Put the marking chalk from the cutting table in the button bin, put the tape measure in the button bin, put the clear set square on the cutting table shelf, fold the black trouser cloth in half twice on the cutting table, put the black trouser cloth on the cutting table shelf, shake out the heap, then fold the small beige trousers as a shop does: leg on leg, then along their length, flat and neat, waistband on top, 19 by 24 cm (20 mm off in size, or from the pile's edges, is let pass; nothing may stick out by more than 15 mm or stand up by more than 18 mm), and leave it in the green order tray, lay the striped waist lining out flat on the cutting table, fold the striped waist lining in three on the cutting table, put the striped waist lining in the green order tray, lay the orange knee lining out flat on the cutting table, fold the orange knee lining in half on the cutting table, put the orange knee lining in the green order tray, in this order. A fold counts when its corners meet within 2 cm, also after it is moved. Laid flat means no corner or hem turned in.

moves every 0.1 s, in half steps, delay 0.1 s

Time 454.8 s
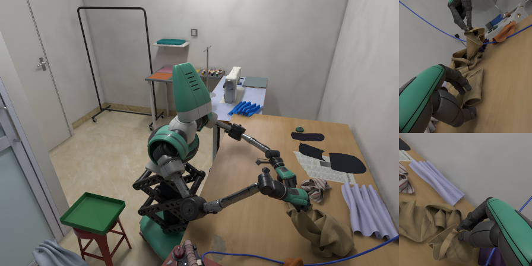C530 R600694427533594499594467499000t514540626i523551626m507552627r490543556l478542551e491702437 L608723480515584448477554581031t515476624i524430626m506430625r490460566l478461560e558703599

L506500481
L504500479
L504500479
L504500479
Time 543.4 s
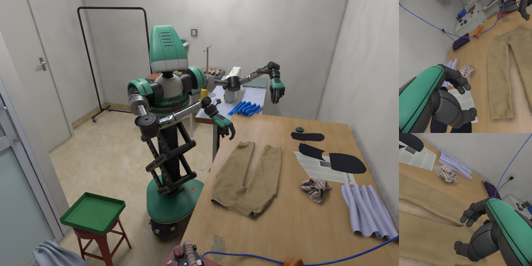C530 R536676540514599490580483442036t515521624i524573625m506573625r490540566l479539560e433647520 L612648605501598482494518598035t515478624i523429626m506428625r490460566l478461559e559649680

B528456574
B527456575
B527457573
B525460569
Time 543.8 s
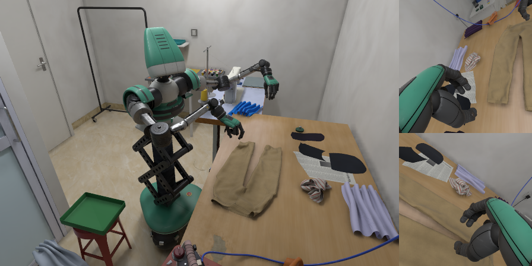C530 R548676541515599493590483461036t515521624i524573625m506573625r490540566l479539560e451647500 L607648621505598483473518595035t515478624i523429626m506428625r490460566l478461559e540649683

B522464561
B518471551
B513478538
B508485524
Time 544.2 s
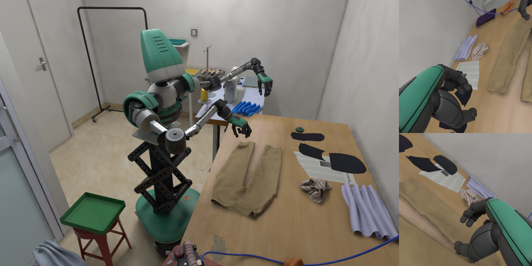C530 R557676544516599496596483477036t515521624i524573625m506573625r490540566l479539560e470647486 L602648632508598484457518589035t515478624i523429626m506428625r490460566l478461559e524649683

B503493510
hold
hold
hold
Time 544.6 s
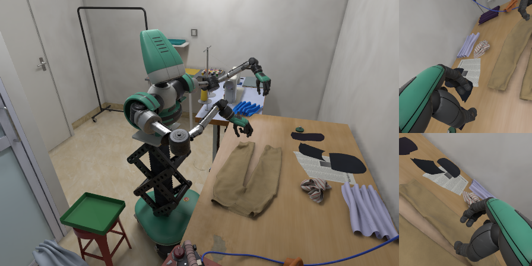C530 R558676545516599497596483480036t515521624i524573625m506573625r490540566l479539560e475647484 L601648634508598484455518587035t515478624i523429626m506428625r490460566l478461559e520649682

hold
hold
hold
hold
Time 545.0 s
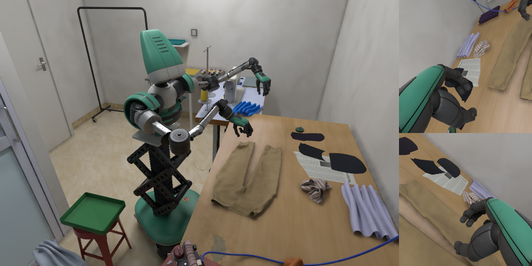C530 R558676545516599497596483480036t515521624i524573625m506573625r490540566l479539560e475647484 L601648634508598484455518588035t515478624i523429626m506428625r490460566l478461559e520649682

hold
R488504485500502498500 L491512493500496500500
R474512465 L480526484500490500500
R458518442500504498500 L467542475500482500500
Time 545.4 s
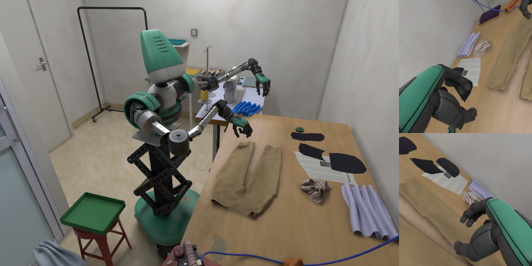C530 R556677543517598496596482479036t515521624i524573625m506573625r490540566l479539560e474647483 L600650634509598485453518587035t515478624i523429626m506428625r490460566l478461559e519649683

R446522429498506496500 L461552470500478500500
R442524424497508494500e422506444 L456560464500478500500e446508538
R441526422498508496500e416500447 L456560462500478500500e456532521
R443526422500508496500e411500453 L456562464500478500500
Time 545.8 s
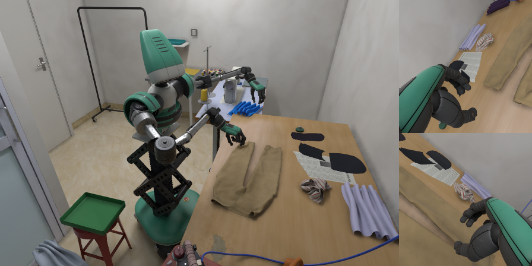C530 R547681530520598495595479476036t515521624i524573625m506573625r490540566l479539560e460650472 L593660628511598486442517580035t515478624i523429626m506428625r490460566l478461559e508649692

R444526423500508496500e407500460 L458564466500478502500
R444526423498506496500e404494466 L456562466500478502500
R444526423498506496500e401488472 L456562466500478500500
R444526423498508496500 L456560464500478500500
